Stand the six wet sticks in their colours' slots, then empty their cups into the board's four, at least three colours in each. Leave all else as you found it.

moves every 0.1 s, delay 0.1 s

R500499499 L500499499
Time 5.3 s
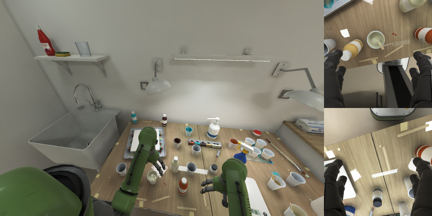C534 R568673303500600500408500538126t518426647i518574647m482574647r482426647e549626230 L479655332500600500592500461126t518574647i518426647m482426647r482574647e456618262 E523533

E490507
R500500499 E465522
E436541
E418552
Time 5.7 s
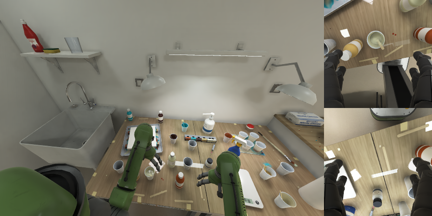C540 R554671315500600500403500523126t518426647i518574647m482574647r482426647e547623240 L462652329500600500597500477126t518574647i518426647m482426647r482574647e451615257 E513539

E422550
E447534
L500500499
hold
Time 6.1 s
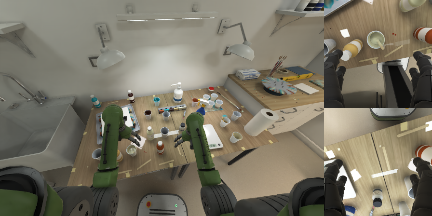C548 R533667328500600500400500500126t518426647i518574647m482574647r482426647e543620254 L440649320500600500600500500126t518574647i518426647m482426647r482574647e445612248 E500548

hold
hold
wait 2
R502500503501508501500t500503500i500498500m500498500r500502500 L491497504503495499500
R503500507502515501500t500508500i500492500m500492500r500508500 L489496505504494499500
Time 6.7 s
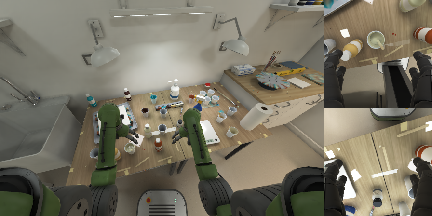C548 R532667329500600500400500501126t518426647i518574647m482574647r482426647e542620254 L439649320500600500600500501126t518574647i518426647m482426647r482574647e445612248 E500548

R502500506501512500500t500512500i500488500m500488500r500512500 L494497502
Rt500511500i500489500m500489500r500511500 L499499500
Rt500508499i500489499m500489499r500511499
Rt500506500i500490500m500490500r500510500
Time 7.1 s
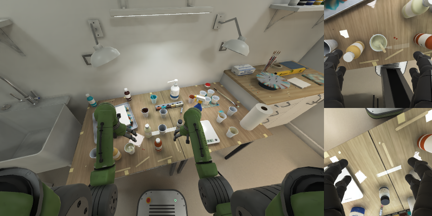C548 R533667331500600501401500515106t518439647i518561647m482561647r482439647e543619255 L436648322501600503600499506126t518574647i518426647m482426647r482574647e445613248 E500548

Rt500504500i500496500m500496500r500504500
Rt500505500i500496500m500496500r500504500
R500499499t500499500i500493500m500493500r500507500 L500499498
Rt500513501i500472498m500472498r500528498
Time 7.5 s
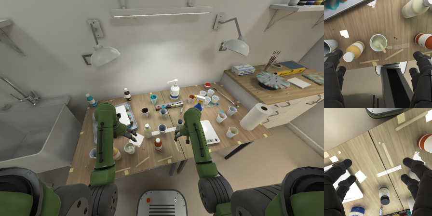C548 R533667331500600501401500514092t518445647i518554647m482554647r482446647e542619255 L436648322501600503600499505126t518574647i518426647m482426647r482574647e445613248 E500548

R500499498t500501500i500499500m500499500r500501500
Rt500502500i500506500m500506500r500494500
hold
hold
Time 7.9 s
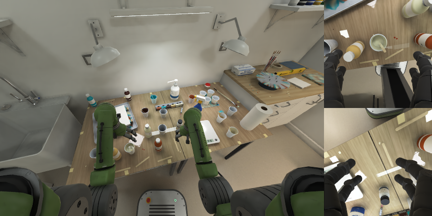C548 R533667331500600501401500514084t518448647i518548647m482548647r482452647e543619255 L436648322501600503600499505126t518574647i518426647m482426647r482574647e445613248 E500548

R502500504501509501500 L500496511
R504501510502520502500 L500493524
R507502517503530503500 L499490534
R509502521504538503500 L496490538501498500500
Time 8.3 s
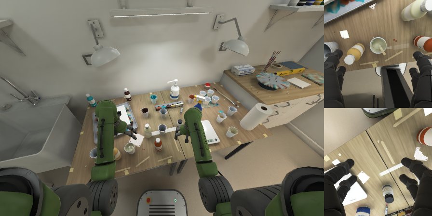C548 R534668334498600503406497534088t518448647i518552647m482552647r482448647e543619258 L436646329501600503600499505126t518574647i518426647m482426647r482574647e444610258 E500548

R509502522504541503500e501498505 L483489534505493499500e492500530
R508502520505539503500 L468488526509488498500
R506500516504533503500 L457489515511485498500
R505499513504528503500 L452490506512483498500
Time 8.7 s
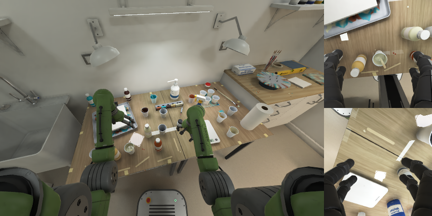C548 R537668343497599510440490579088t518448647i518552647m482552647r482448647e543617260 L426641342502599510598496518126t518574647i518426647m482426647r482574647e439609266 E500548

R506501515505530504500 L450492503513481497500
R508502518506534505500 L449492504513481497500
R508503518505533505500 L447492505513481498500
R507502517505530505500 L445492505513480498500
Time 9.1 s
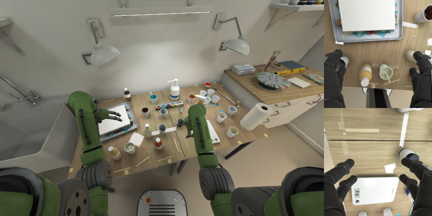C548 R541669352498598519489481598088t518448647i518552647m482552647r482448647e544616264 L402637346501595531588485545126t518574647i518426647m482426647r482574647e433612265 E500548

R506502517506531505500 L443492505514478497500
R507501518506532506500 L440491505515477497500
R507502518507532507500 L438491504515477497500
R507501518507532507500 L438491505515476497500
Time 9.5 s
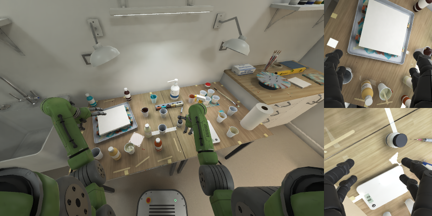C548 R544670360500596527537474589088t518448647i518552647m482552647r482448647e544616266 L376634349493587549568468566126t518574647i518426647m482426647r482574647e424613265 E500548

R507502517507531507500 L438491506515476498500
R508502518508531508500 L440491506515477498500
R509503521510535510500 L446491505514478498500
R510502525512541513500 L453493504512481498500
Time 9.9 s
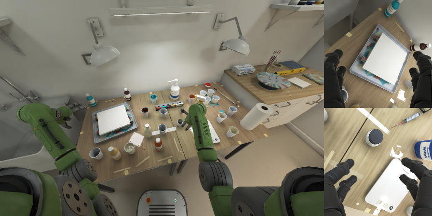C548 R546671368503593536572473564088t518448647i518552647m482552647r482448647e545617269 L352630351480578560544453576126t518574647i518426647m482426647r482574647e416613266 E500548

R511503527514543515500 L466494503509486499500
R511503528515542516500 L480496502506491500500
R510503525514537515500 L492498501
R508502520512530513500 L499499500501498500500
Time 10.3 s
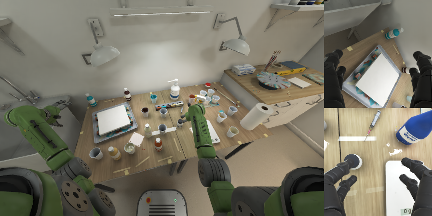C548 R551672381510587549599486504088t518448647i518552647m482552647r482448647e545618273 L339628353470571564529443577126t518574647i518426647m482426647r482574647e412613267 E500548

R506501514509521510500
R504501509506513506500
R502500503504506503500
R501499500502502501500
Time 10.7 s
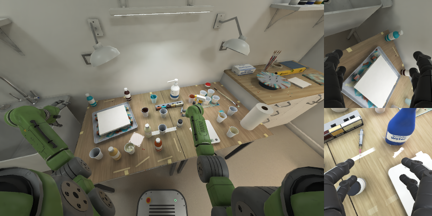C548 R553673387514582556597501475088t518448647i518552647m482552647r482448647e545619274 L338628353470571564529443577126t518574647i518426647m482426647r482574647e412613267 E500548

hold
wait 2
R500500499
L501498499
L502498499
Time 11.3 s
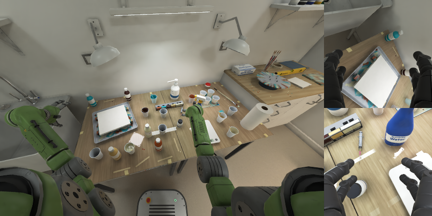C548 R553673387514582556597501474088t518448647i518552647m482552647r482448647e545619274 L338628353470571564529443577126t518574647i518426647m482426647r482574647e412613267 E500548

hold
hold
hold
B502501501
B509505505
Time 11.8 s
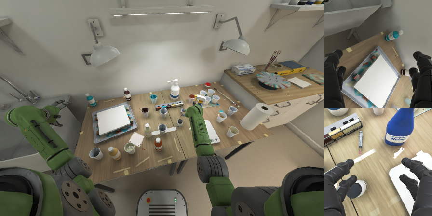C548 R553673387514582556597501474088t518448647i518552647m482552647r482448647e544619274 L339628353470571564529443577126t518574647i518426647m482426647r482574647e412613267 E500548

B518510511
B528516517
B536521522
B543525525
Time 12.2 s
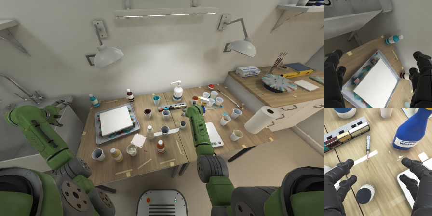C548 R552673388514582556597501474088t518448647i518552647m482552647r482448647e543619276 L338627354469571564529443577126t518574647i518426647m482426647r482574647e411613269 E500548

B548527528
B551529530
B551530531
B550529530
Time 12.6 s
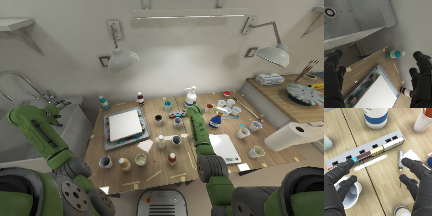C548 R553673387514582556597501474088t518448647i518552647m482552647r482448647e544619274 L339628353470571564529443577126t518574647i518426647m482426647r482574647e412613267 E500548

B547528529
B543525526
B537521522
B529516518
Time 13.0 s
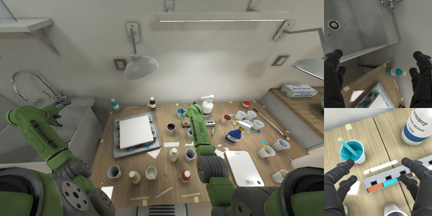C548 R553673386514582556597501474088t518448647i518552647m482552647r482448647e544619275 L339629353470571564529443577126t518574647i518426647m482426647r482574647e412613267 E500548

B520512513
B511506507
hold
hold
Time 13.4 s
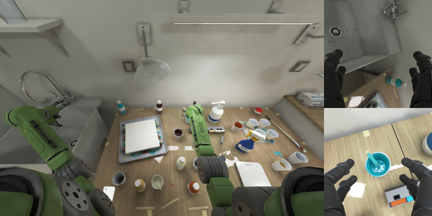C548 R554673386514582556597500474088t518448647i518552647m482552647r482448647e546619272 L339629352470571564529443577126t518574647i518426647m482426647r482574647e414613265 E500548

hold
hold
hold
hold
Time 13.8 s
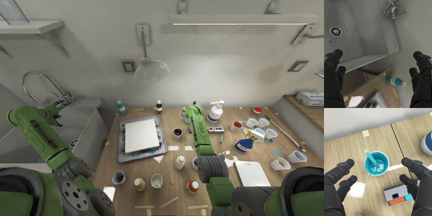C548 R553673387514582556597501474088t518448647i518552647m482552647r482448647e544619275 L338628353470571564529443577126t518574647i518426647m482426647r482574647e412613268 E500548

hold
hold
hold
hold
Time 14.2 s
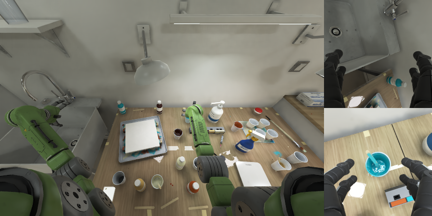C548 R553673387514582556597501474088t518448647i518552647m482552647r482448647e545619274 L339628353470571564529443577126t518574647i518426647m482426647r482574647e413613267 E500548

R502511505t500503500i500497500m500497500r500503500
R503522510t500512500i500485500m500485500r500515500
R503527510t500504500i500496500m500496500r500504500
R503526508500499499500t500511499i500485499m500485499r500515499
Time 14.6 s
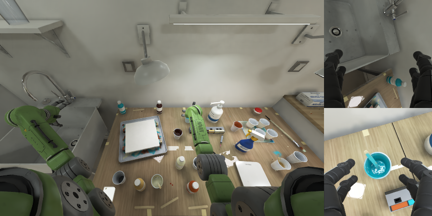C548 R554679390514582556597501474074t518455647i518545647m482545647r482455647e545620278 L339628353470571564529443577126t518574647i518426647m482426647r482574647e413613267 E500548

R503525504t500495500i500506500m500506500r500494500
R502524502500500500500
R502521501
R501515501
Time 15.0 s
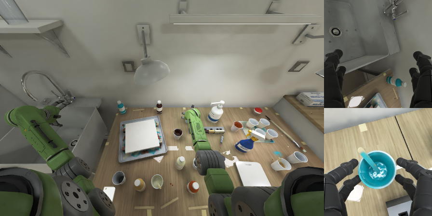C548 R554690392515582555597500475078t518452647i518547647m482547647r482453647e545621282 L339628353470571564529443577126t518574647i518426647m482426647r482574647e412613267 E500548

R501508500
R501502500
hold
hold
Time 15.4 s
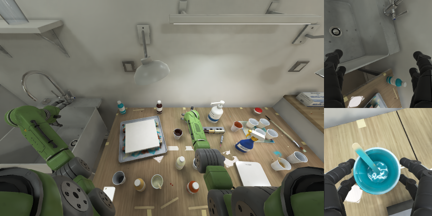C548 R555693392515582555597500475082t518451647i518549647m482549647r482451647e545622283 L339628353470571564529443577126t518574647i518426647m482426647r482574647e413613267 E500548

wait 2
Rt500506500i500495500m500495500r500505500
Rt500512500i500490500m500490500r500510500
Ri500489500m500489500r500511500
Rt500508500i500488500m500488500r500512500
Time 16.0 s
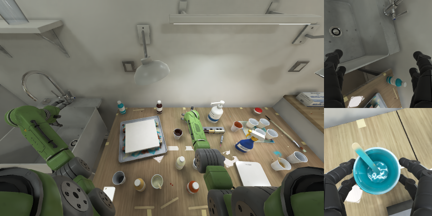C548 R554693392515582555597500475064t518461647i518541647m482541647r482459647e545622283 L339628353470571564529443577126t518574647i518426647m482426647r482574647e413613267 E500548

Rt500509500i500488500m500488500r500512500
Rt500512500i500488500m500488500r500512500
Rt500513500i500488500m500488500r500512500
Rt500503499i500495499m500496499r500504499
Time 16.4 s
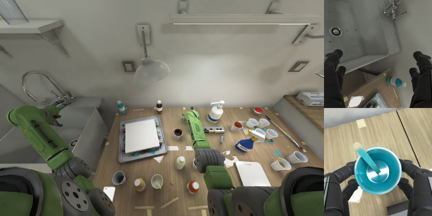C548 R554693392515582555597500475046t518470648i518532648m482529647r482471647e545622283 L339628353470571564529443577126t518574647i518426647m482426647r482574647e413613267 E500548

Rt500502498i500491497m500495498r500504498
Rt500501498i500492497m500497498r500502498
Ri500495498m500498499r500502499
Rr500503499
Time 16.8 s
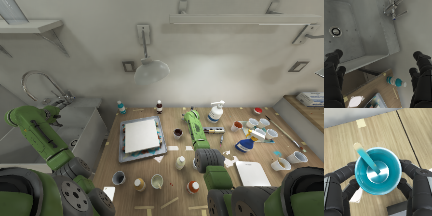C548 R554694392515582555597500475046t518469646i518531646m482528646r482470646e545622283 L339628353470571564529443577126t518574647i518426647m482426647r482574647e412613267 E500548

Rt500503499i500495499r500504499
Ri500494499m500498499
hold
R500497499500496500500m500497499
R501494499501488500500t500503500
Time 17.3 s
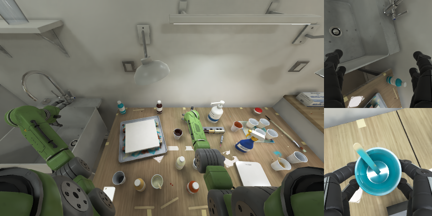C548 R554693392513582556597500477045t518469646i518531646m482528646r482471646e545622282 L339628353470571564529443577126t518574647i518426647m482426647r482574647e413613267 E500548

R502493499501480500500
R503495500500476500500
R504498499500475500500
R503499499500474501500
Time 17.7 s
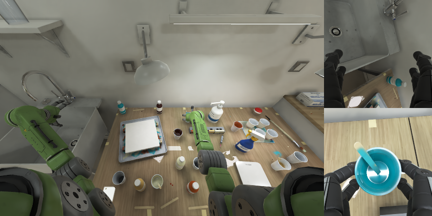C548 R554691393498582557600500505045t518469646i518531646m482528646r482471646e549622282 L339628353470571564529443577126t518574647i518426647m482426647r482574647e413613267 E500548

R503499500500473500500
R503498501500473500500
R503500500500474500500
R503500500500474500500
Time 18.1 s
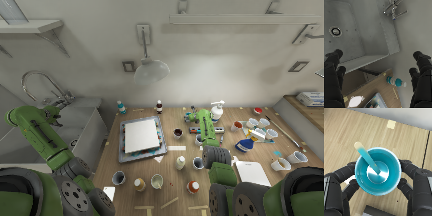C548 R555692393473582551588500547045t518469646i518531646m482528646r482471646e555619288 L339628353470571564529443577126t518574647i518426647m482426647r482574647e412613267 E500548

R503501500500476500500
R502503500500480500500
R501505499500487500500
hold
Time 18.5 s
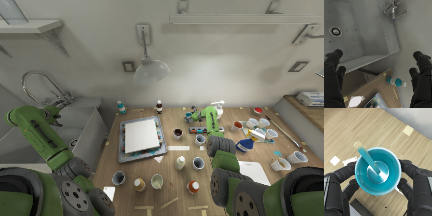C548 R555693393460582541571500570045t518469646i518531646m482528646r482471646e561615297 L339628353470571564529443577126t518574647i518426647m482426647r482574647e412613267 E500548

R501499498500499500500
hold
R500499498
hold
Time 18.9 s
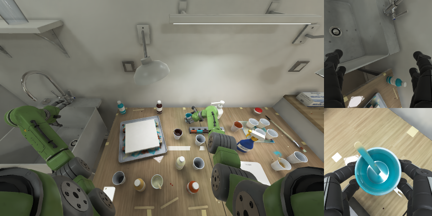C548 R555693392459582541570500571045t518469646i518531646m482528646r482471646e561615297 L339628353470571564529443577126t518574647i518426647m482426647r482574647e412613267 E500548

Rt500502499i500496499m500498500
Rt500501500i500498500m500499500r500501500
Rt500499500i500501500m500501500r500499500
R500499499t500498500i500501500m500501500r500498500
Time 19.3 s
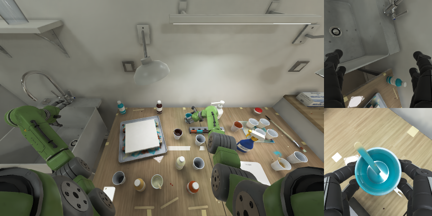C548 R555693392459582541570500571047t518468646i518532646m482529646r482470646e561615297 L339628353470571564529443577126t518574647i518426647m482426647r482574647e412613267 E500548

Rt500498500i500502500m500502500r500498500
Rt500497500i500503500m500503500r500497500
Rt500495500i500506500m500507500r500494500
Rt500490500i500511500m500513500r500488500
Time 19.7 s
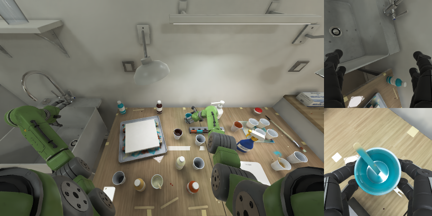C548 R555693393459582541570500571055t518464646i518535646m482533646r482466646e561614297 L339628353470571564529443577126t518574647i518426647m482426647r482574647e412613267 E500548

Rt500485500i500515500m500517500r500484500
Ri500513500m500514500r500486500
hold
Rm500504500r500496500
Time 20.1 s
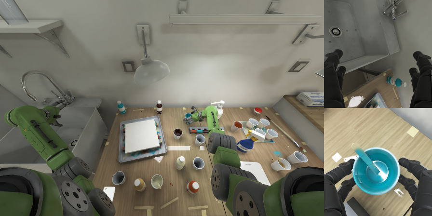C548 R555693393459582541570500571083t518451646i518550646m482549646r482451646e561614297 L339628353470571564529443577126t518574647i518426647m482426647r482574647e412613267 E500548

hold
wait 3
R502486497t500507500i500494500m500493500r500506500
R504472496t500513500i500488500m500488500r500512500
R506462494i500488500m500487500r500513500
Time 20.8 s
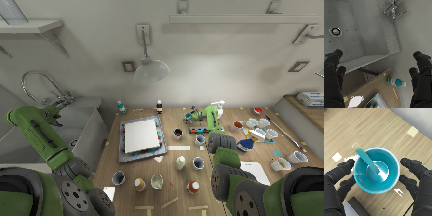C548 R556688392459582541571500571073t518456647i518545646m482544646r482455646e561614295 L339628353470571564529443577126t518574647i518426647m482426647r482574647e412613267 E500548

R507459491t500509500i500488500m500488500r500512500
R506464489500502498500t500510500i500488500m500488500r500512500
R503474488500506494500t500511500i500488500m500488500r500512500
R495486489499512488500t500512500i500488500m500488500r500512500
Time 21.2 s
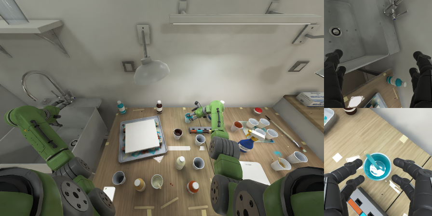C548 R558674389463583542572497569049t518468647i518533647m482532646r482467646e558613287 L339628353470571564529443577126t518574647i518426647m482426647r482574647e412613267 E500548

R488493490500517484500t500511500i500488500m500489500r500512500
R484497491500519483500t500503499i500495499m500496499r500505499
R484498492500518483500t500501500i500499500m500499500r500501500
R486498493501517483500t500500501i500499500r500500501
